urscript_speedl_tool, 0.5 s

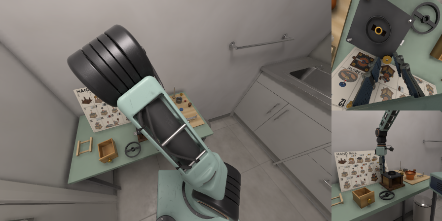R -197 570 427, 0 100 0, -45 0 -89, 36. Base. Camera 690, 0 77 64, 100 0 0

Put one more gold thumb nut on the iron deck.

speedl(in_tool([0.089, -0.084, -0.107, -0.01, 0.00, -0.65]), a=5)
rq_move(188)
set_base([0.000, 0.000, 0.000])
